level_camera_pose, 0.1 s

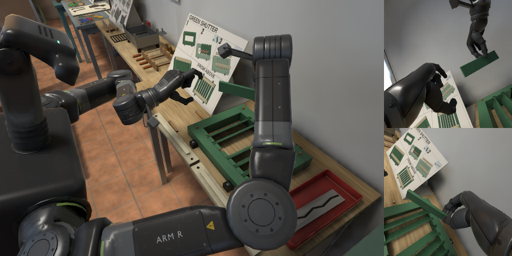R 175 381 583, 0 98 18, 39 -17 91, 2, tips 15 37 125, 24 55 125, 6 54 125, -10 43 56, -22 42 51. L -6 405 647, 74 49 46, -42 87 -24, 41, tips 15 -8 117, 15 -85 118, 6 -44 74, -10 -40 66, -22 -39 59. Base. Camera 592, -3 66 75, 100 5 0
R544595396500598518539483591002t500500500i500500500m500500500r500500500l500500500 L498601412574549546458587476041t500500500i500500500m500500500r500500500l500500500 B500500500

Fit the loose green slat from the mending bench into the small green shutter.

R544600394497596528524474593000t501516495i499494498m500491496 L495604414565565539444576468041
